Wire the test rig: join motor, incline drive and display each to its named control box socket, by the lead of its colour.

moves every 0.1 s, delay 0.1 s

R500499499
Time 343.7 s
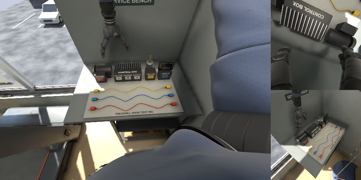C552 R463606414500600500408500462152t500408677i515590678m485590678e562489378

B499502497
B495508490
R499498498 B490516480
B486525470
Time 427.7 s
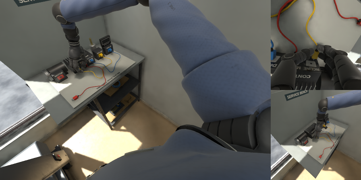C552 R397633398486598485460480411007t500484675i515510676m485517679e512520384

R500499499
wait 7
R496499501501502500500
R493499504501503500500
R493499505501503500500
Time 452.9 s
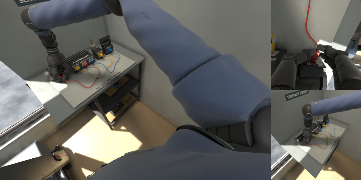C552 R371635378491597476461474412007t500487674i515513677m485519679e484525374

hold
Rm500470486
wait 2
R497499502
R495499503
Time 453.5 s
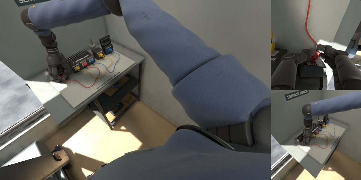C552 R371635378491597476461474412007t500487674i515513677m485520679e484525373

R494499504
R493499504
R493499504
R496499501
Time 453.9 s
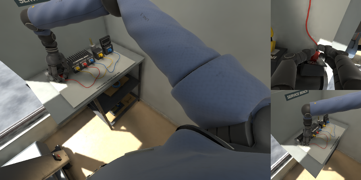C552 R370635380491597476461474412007t500487674i515513677m485520679e482526373

R499499499
R501499497
hold
hold
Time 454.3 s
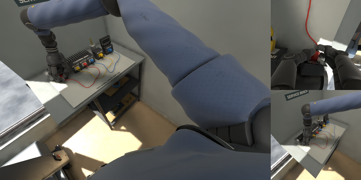C552 R370635379491597476461474412007t500487674i515513677m485520679e484525373

R499499499
R498499500
Rt500524487i500481490m500471487
R498499500t500525487i500480490
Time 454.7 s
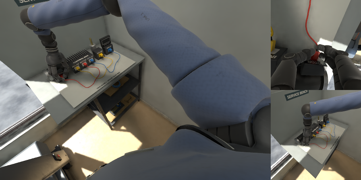C552 R370635379491597476461474412007t500487674i515513677m485520679e483526373

Rt500526486i500479490m500470486
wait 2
Rt500522488i500483491m500474488
R498499499t500505496i500498497m500490494
Rt500484502i500516501m500509498
Rt500476503i500522502m500516499
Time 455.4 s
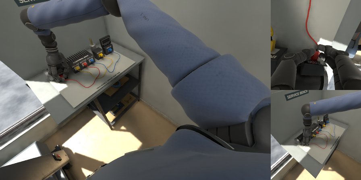C552 R370635379491597476461474412012t500484673i515516676m485521678e483526373

Rt500474504i500523502m500517500
Rt500486502i500514501m500511501
Rt500496500i500505500m500504500
Rt500501500i500499500
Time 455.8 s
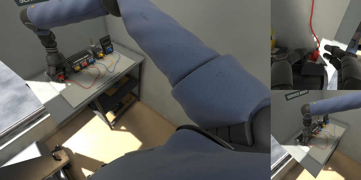C552 R370635379491597476461474412052t500462677i515537678m485536678e483526373

hold
Rt500501500i500499500m500499500
R499494498
R499486498
R508475499502502499500e503483498
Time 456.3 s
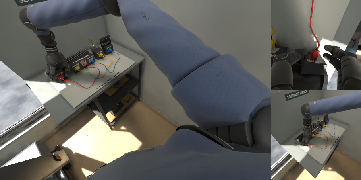C552 R370632379491597476461474412050t500463677i515536678m485535678e483524372

R522466501504504498500e519475504
R537462503506507497500e534470509
R548463504507509496500e542470511
R552466502507509496500e542471509
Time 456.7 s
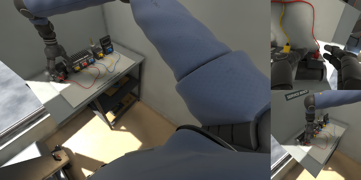C552 R383619381492599485452483414050t500463677i515536678m485535678e497512376

R553467501507509495500
R552469497507509495500e538465500
R548470493506509495500e531450488
R540474491505508495500e521450483
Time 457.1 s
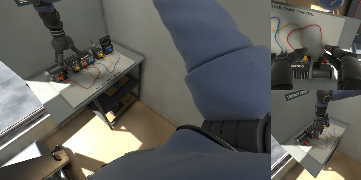C552 R404606380496600496440494420050t500463677i515536678m485535678e515495376

R526481491504506495500e510469487
R513490493e503487494
R504497497500501498500
hold
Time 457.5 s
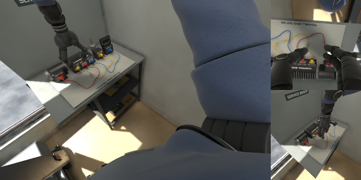C552 R412601378500600500436500423050t500463677i515536678m485535678e518486372

hold
hold
hold
hold
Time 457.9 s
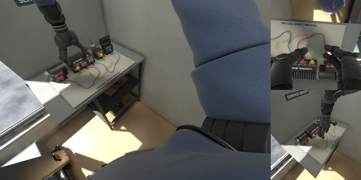C552 R412601378500600499436500423050t500463677i515536678m485535678e518486372

R499499498
hold
R499499498
hold
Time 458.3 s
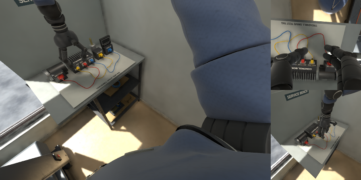C552 R412601378500600499436500423050t500463677i515536678m485535678e518486372

hold
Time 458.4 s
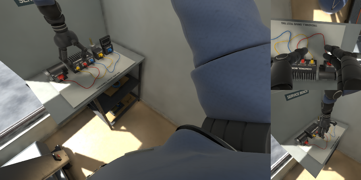C552 R412601378500600499436500423050t500463677i515536678m485535678e518486372

hold
hold
hold
hold
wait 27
done
